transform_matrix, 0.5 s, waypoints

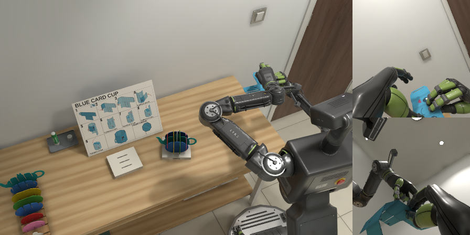R 493 -1 349, -1 99 13, -13 -13 98, 0, tips 15 43 124, 23 53 125, 6 53 125, -10 43 56, -22 42 51. L 491 31 406, 54 -24 -81, -83 -1 -55, 83, tips 15 2 124, 24 -96 125, 6 -96 125, -10 -40 66, -21 -39 59. Base. Camera -552 822 1643, 59 -20 -79, -28 -96 3
right matrix: -0.992 -0.129 -0.013 0.493 0.004 -0.130 0.992 -0.001 -0.130 0.983 0.129 0.349; gripper: 0.000; thumb: 0.015 0.043 0.124; index: 0.023 0.053 0.125; middle: 0.006 0.053 0.125; ring: -0.010 0.043 0.056; little: -0.022 0.042 0.051
left matrix: -0.127 -0.833 0.538 0.491 -0.970 -0.009 -0.244 0.031 0.208 -0.553 -0.807 0.406; gripper: 0.083; thumb: 0.015 0.002 0.124; index: 0.024 -0.096 0.125; middle: 0.006 -0.096 0.125; ring: -0.010 -0.040 0.066; little: -0.021 -0.039 0.059
base: 0.000 0.000 0.000

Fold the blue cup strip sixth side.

right matrix: -0.992 -0.125 -0.014 0.492 0.002 -0.127 0.992 -0.002 -0.126 0.984 0.127 0.349; thumb: 0.018 0.078 0.104; index: 0.019 0.036 0.117; middle: 0.005 0.035 0.114; ring: -0.010 0.042 0.056; little: -0.021 0.041 0.051
left matrix: -0.114 -0.804 0.583 0.491 -0.970 -0.038 -0.241 0.031 0.216 -0.593 -0.776 0.381; ring: -0.010 -0.040 0.064
